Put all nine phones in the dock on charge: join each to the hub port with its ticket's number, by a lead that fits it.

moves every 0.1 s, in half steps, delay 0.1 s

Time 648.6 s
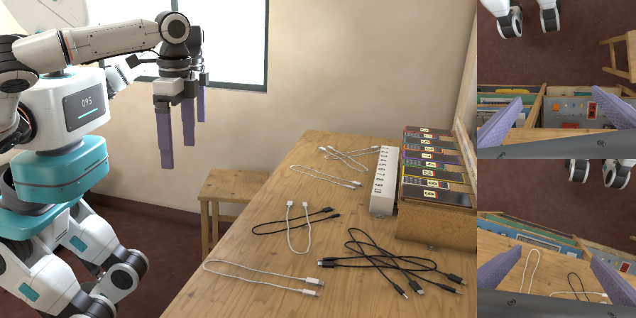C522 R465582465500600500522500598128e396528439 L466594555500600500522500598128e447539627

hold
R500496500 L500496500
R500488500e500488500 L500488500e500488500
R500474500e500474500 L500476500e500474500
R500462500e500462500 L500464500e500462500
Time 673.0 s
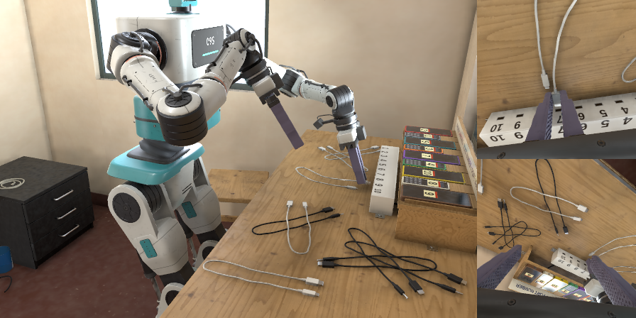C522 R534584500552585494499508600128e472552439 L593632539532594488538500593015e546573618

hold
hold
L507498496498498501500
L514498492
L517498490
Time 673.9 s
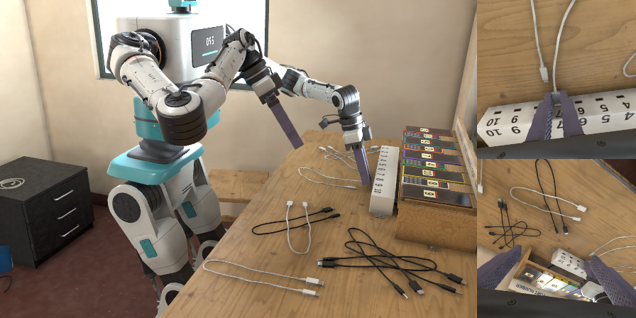C522 R534584500552585493499508600128e472552439 L597632538531594488537500593015e547572615

L526498490496500493500
L523498492
L519498494
L510498497498500497500
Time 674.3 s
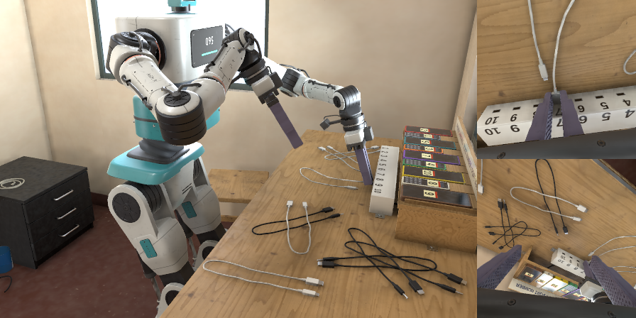C522 R534584500553585493499508600128e472552439 L598632537531594488537500593015e547571614

L500498500499500498500
L498498501
hold
hold
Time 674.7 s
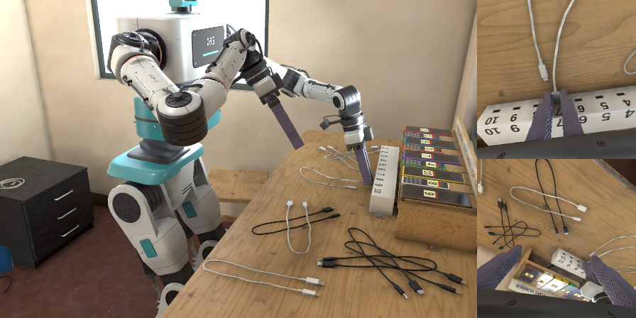C522 R534584500552585494499508600128e472552439 L598632537532594487537500593015e547572615

L500498500500500500511
hold
hold
hold
hold
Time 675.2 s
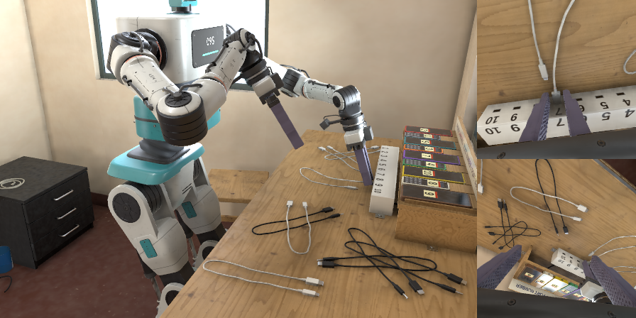C522 R534584500552585493499508600128e472552439 L598632537532594487537500593026e547572615

hold
L498484501
L495456503e511480508
L490424503e517468509
L488400502
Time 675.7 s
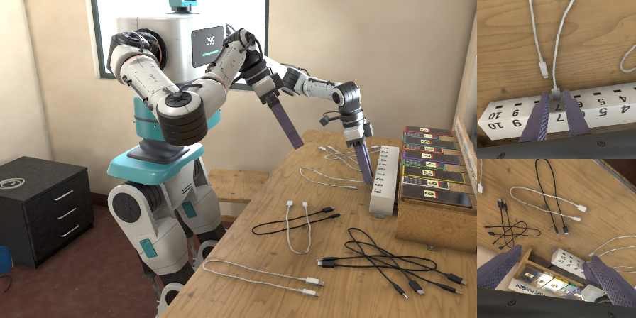C522 R534584500552585494499508600128e472552439 L597625538532594487537500593026e549568616

L472400504499498498500
L449420503498494497500
L444476502499494498500
L459548500502496503500
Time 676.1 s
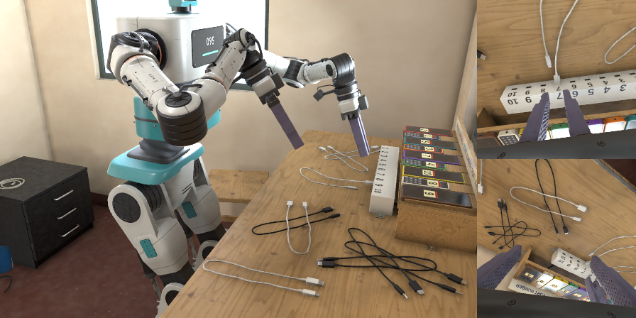C522 R534584500552585494499508600128e472552439 L589606538534593487535500594026e550565618

L478590501
L490584499
L497554499
hold
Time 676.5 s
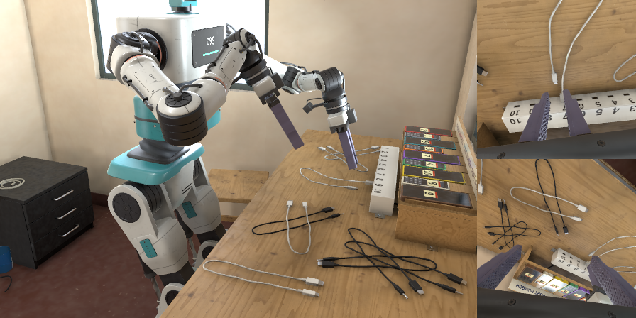C522 R534584500552585493499508600128e472552439 L585622538533594489534500594026e547572619

L500504500
L500500500
hold
L500508500501498502494e502496499
L501520497
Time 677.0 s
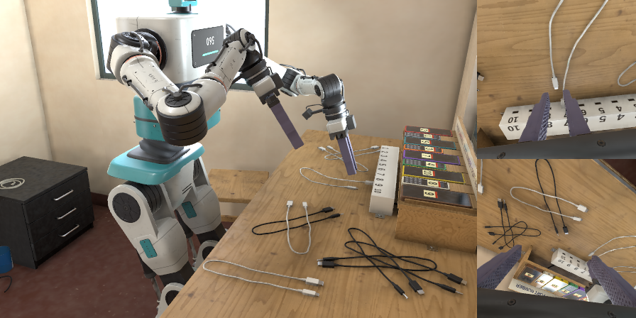C522 R534584500552585493499508600128e472552439 L585624538533594488534500594026e547572619

L500526496
L498530497
L499530498
L501530497
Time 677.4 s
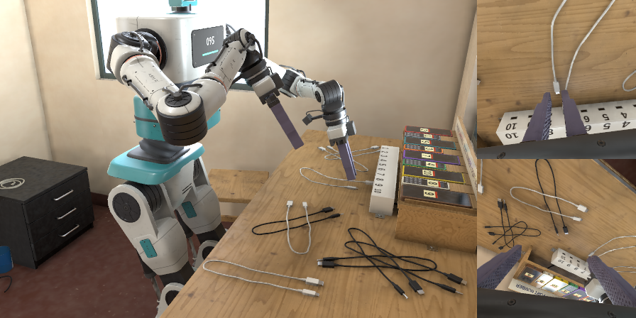C522 R534584500552585494499508600128e472552439 L585630538532594489533500594020e546574618

L500528500
L500528500
L500522500
hold
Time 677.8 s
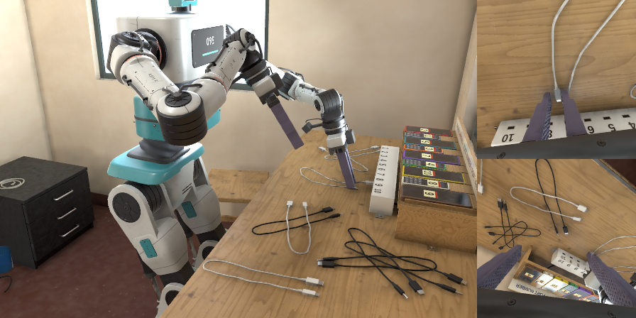C522 R534584500552585493499508600128e472552439 L585636537532594489533500594020e544576617

hold
hold
L498502501500500500480
hold
hold
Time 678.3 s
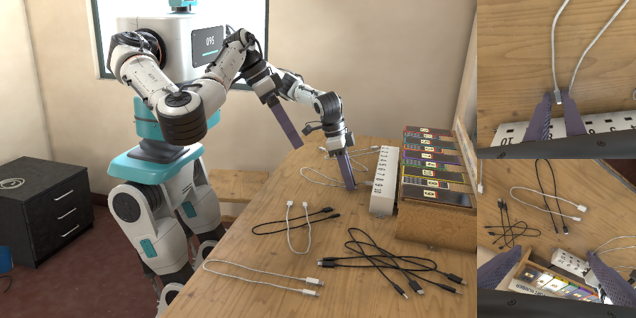C522 R534584500552585494499508600128e472552439 L585636537533594489533500594020e544576618

hold
hold
hold
L500482500
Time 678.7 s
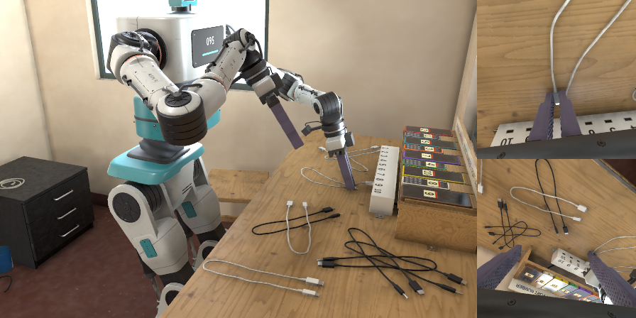C522 R534584500552585493499508600128e472552439 L585636538533594489533500594011e544576618

L496450500
L497416502
L497390504e525456500
L513386511499500498500e527450503
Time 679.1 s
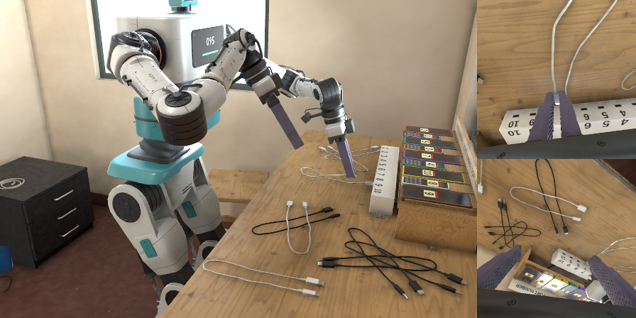C522 R534584500552585494499508600128e472552439 L584620538533594489533500594011e548570618

L541398523497502495500e522452515
L571428533497504495500
L598466539499504498500
L602500534500504500500
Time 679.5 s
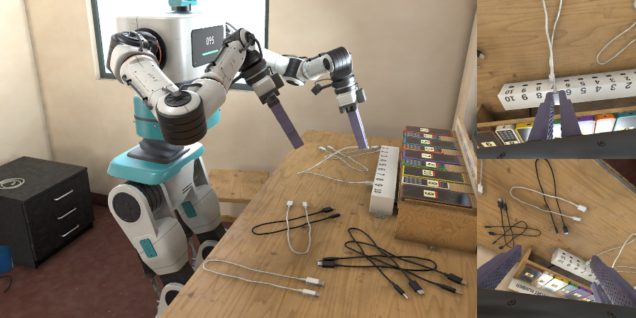C522 R534584500552585493499508600128e472552439 L598604545534593487535500594011e551561622

L593518523501504502500
L574528509502502503500
L552538494
L531534490502500499500
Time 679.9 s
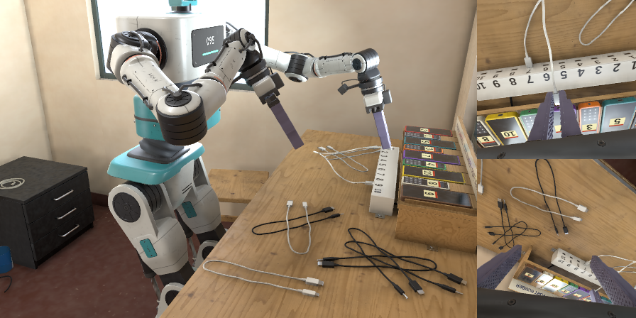C522 R534584500552585493499508600128e472552439 L614610547531594487537501593011e552560618

L512518493
hold
L500500500
hold
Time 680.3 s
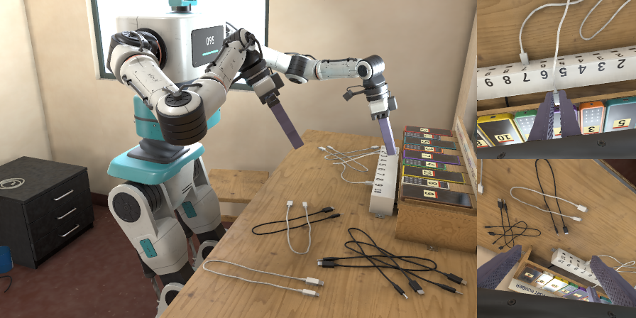C522 R534584500552585493499508600128e472552439 L616612546532594487537500593011e552560616

hold
L507500496
L516500491500502500500
L517500490
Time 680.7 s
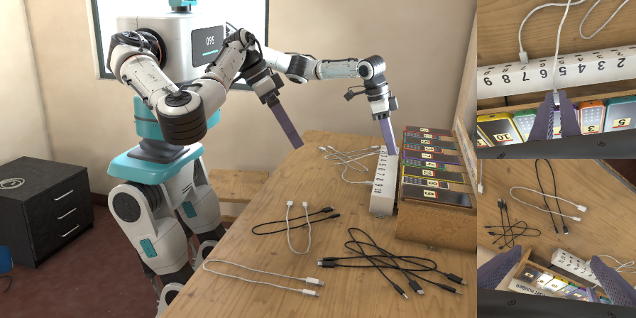C522 R534584500552585493499508600128e472552439 L618612546532594487537500593011e552559614

L514500492
L515500494499500498500
L518500492498500497500
L522500490497500495500
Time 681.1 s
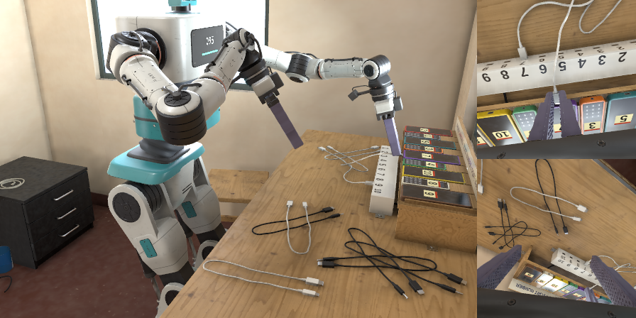C522 R534584500553585493499508600128e472552439 L619612545531594487538500593011e553558612

L526500490
hold
hold
L511502496
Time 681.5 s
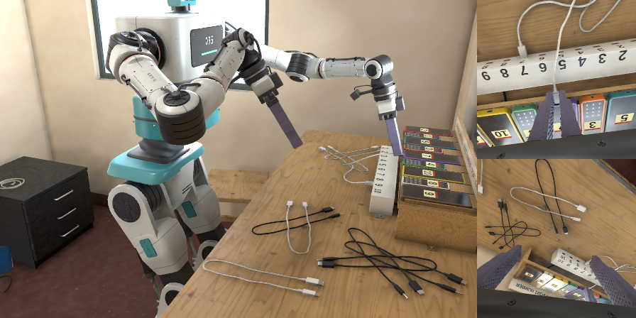C522 R534584500553585493499508600128e472552439 L620612545530595488538500593011e553558610

L503500498499500494500
L502500499499500498500
L502500499
hold
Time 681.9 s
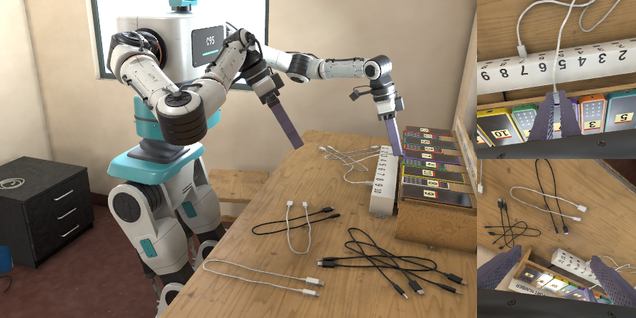C522 R534584500552585493499508600128e472552439 L620612545531594487538500593011e553558611

hold
L502500499499500498519
hold
hold
hold
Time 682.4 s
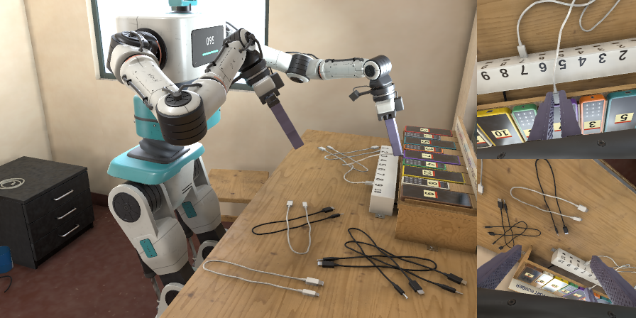C522 R534584500552585493499508600128e472552439 L620612545532594487538500593030e553558612

hold
hold
L497484502499500498500
L490456503499500494500
L481440522496484493500
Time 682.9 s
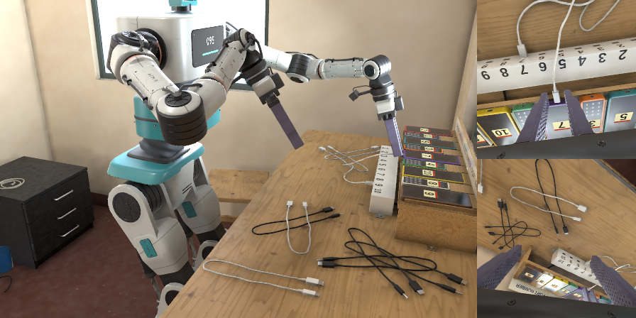C522 R534584500552585494499508600128e472552439 L620609545533593486538500593030e553558614

L466450554495458496500e501496555
L456476577496436500500
L455502587498426508500
L456516589498422513500
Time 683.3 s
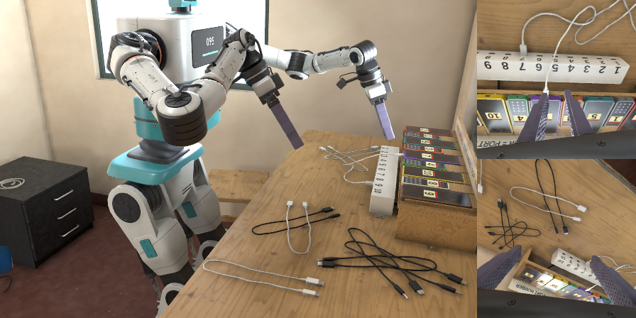C522 R534584500552585494499508600128e472553439 L612601557539592496504503600030e552559624

L456522589496420514500
L455522592496418514500e488514532
L455522592498420513500e493490545
L457520591497422511500e497470557
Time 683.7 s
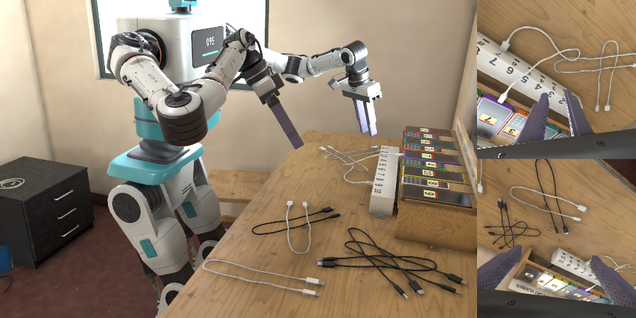C522 R534584500552585494499508600128e472552439 L602605576527595513446504584030e550561633

L459520590497420511500e495460565
L458520588496420509500e492456567
L456520589495420507500e481462573
L456518589495420503500e471482571
